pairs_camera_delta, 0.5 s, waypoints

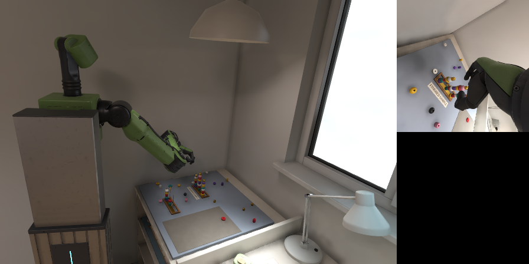R -63 209 1466, 22 97 -8, 81 -13 58, 20, tips 17 22 106, 17 72 108, 6 43 74, -10 40 66. Base. Camera 1624, 7 -94 -33

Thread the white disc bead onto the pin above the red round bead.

position x=+37 y=-1 z=+50 rotation rx=+4.4 ry=-0.8 rz=+0.3 grip=+1 thumb thumb_x=+0 thumb_y=+0 thumb_z=+0 index index_x=+0 index_y=+0 index_z=+0 middle middle_x=+0 middle_y=+1 middle_z=+0 ring ring_x=+0 ring_y=+0 ring_z=-1 | base forward=+0 left=+0 turn_left=+0.0
